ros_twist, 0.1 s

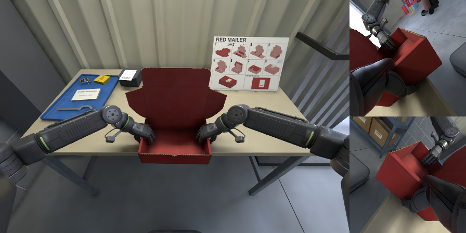R 472 -133 795, 2 -1 -100, 0 100 -1, 5, tips 13 32 103, 17 49 104, 3 50 104, -10 50 102, -23 52 92. L 475 124 795, 2 -7 -100, 2 100 -7, 11, tips 13 -24 105, 17 -48 104, 4 -47 105, -10 -48 102, -24 -48 92. Base. Head 0 47. Camera 130 -1 1338, 68 0 -73, 0 -100 0

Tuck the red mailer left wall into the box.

right_twist: {linear: {x: 0.000, y: 0.000, z: 0.000}, angular: {x: 0.00, y: 0.00, z: 0.00}}
right_gripper: {position: 0.000}
right_thumb: {thumb_x: 0.000, thumb_y: 0.000, thumb_z: 0.000}
right_index: {index_x: 0.000, index_y: 0.000, index_z: 0.000}
right_middle: {middle_x: 0.000, middle_y: 0.000, middle_z: 0.000}
right_ring: {ring_x: 0.000, ring_y: 0.000, ring_z: 0.000}
right_little: {little_x: 0.000, little_y: 0.000, little_z: 0.000}
left_twist: {linear: {x: 0.000, y: 0.000, z: 0.000}, angular: {x: 0.00, y: 0.00, z: 0.00}}
left_gripper: {position: 0.011}
left_thumb: {thumb_x: 0.000, thumb_y: 0.000, thumb_z: 0.000}
left_index: {index_x: 0.000, index_y: 0.000, index_z: 0.000}
left_middle: {middle_x: 0.000, middle_y: 0.000, middle_z: 0.000}
left_ring: {ring_x: 0.000, ring_y: 0.000, ring_z: 0.000}
left_little: {little_x: 0.000, little_y: 0.000, little_z: 0.000}
cmd_vel: {linear: {x: 0.000, y: 0.000}, angular: {z: 0.00}}
head: {pan: 0.00, tilt: 0.00}
